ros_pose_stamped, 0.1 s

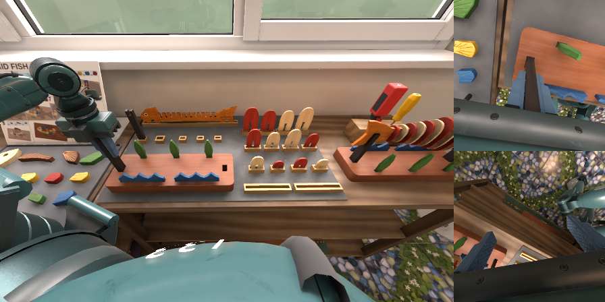R 312 -380 985, 1 0 -100, -94 35 -1, 110. L 283 461 840, 0 0 -100, 39 -92 0, 14. Base. Head 22 45. Camera 105 31 1173, 65 27 -71, 38 -93 0
right_pose: {position: {x: 0.3124, y: -0.3801, z: 0.9852}, orientation: {x: -0.571, y: 0.821, z: -0.002, w: 0.002}}
right_gripper: {position: 0.1100}
left_pose: {position: {x: 0.2827, y: 0.4610, z: 0.8401}, orientation: {x: -0.980, y: -0.200, z: -0.002, w: 0.001}}
left_gripper: {position: 0.0137}
base: {forward: 0.0000, left: 0.0000, turn_left: 0.000}
head: {pan: 0.389, tilt: 0.784}

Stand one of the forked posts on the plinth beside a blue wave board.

right_pose: {position: {x: 0.3121, y: -0.3804, z: 0.9850}, orientation: {x: -0.571, y: 0.821, z: -0.002, w: 0.002}}
left_pose: {position: {x: 0.2828, y: 0.4610, z: 0.8361}, orientation: {x: -0.980, y: -0.200, z: -0.001, w: 0.001}}
left_gripper: {position: 0.0002}
base: {forward: -0.0002, left: 0.0000, turn_left: 0.000}
